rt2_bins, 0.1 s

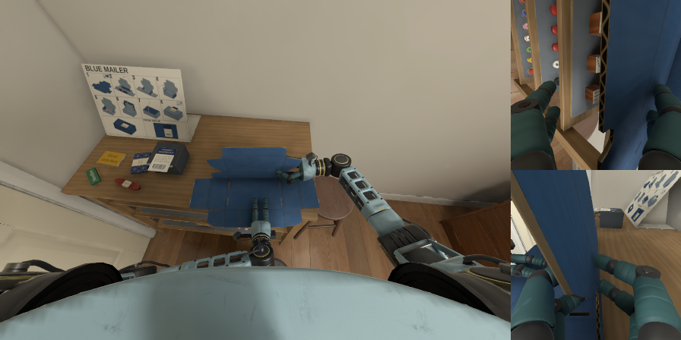R 461 -88 871, 1 98 -18, 100 0 3, 0, tips 19 -11 126, 19 5 125, -19 10 126, -19 -5 125. L 315 -18 756, 73 0 -68, 68 1 73, 112, tips 18 74 127, 19 -56 134, -19 -56 134, -19 74 127. Base. Head 0 58. Camera 119 0 1425, 53 0 -85, 0 -100 0

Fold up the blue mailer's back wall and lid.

0 122 128 126 127 109 131 255 128 128 128 128 128 128 128 128 128 128 128 128 128 128 128 128 128 128 29 128 128 128 128 128 128 128 128 128 128 128 128 128 128 128 128 128
